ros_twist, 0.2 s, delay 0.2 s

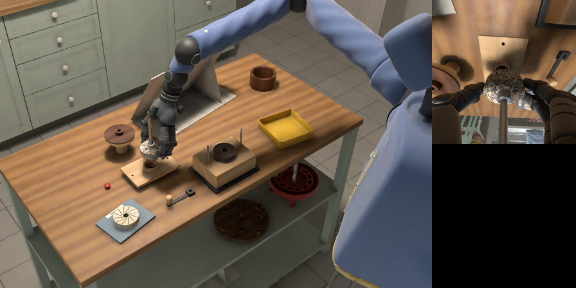R 855 9 965, 15 38 -91, -93 38 0, 71, tips 0 -47 176, 15 46 178, -15 46 178. Camera 23 1093 2122, 36 -67 -64, -87 -49 1

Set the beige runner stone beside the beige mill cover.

twist: {linear: {x: 0.003, y: -0.001, z: -0.005}, angular: {x: 0.00, y: 0.00, z: 0.00}}
gripper: {position: 0.056}
thumb: {thumb_x: 0.000, thumb_y: 0.000, thumb_z: 0.000}
index: {index_x: 0.000, index_y: 0.000, index_z: 0.000}
middle: {middle_x: 0.000, middle_y: 0.000, middle_z: 0.000}
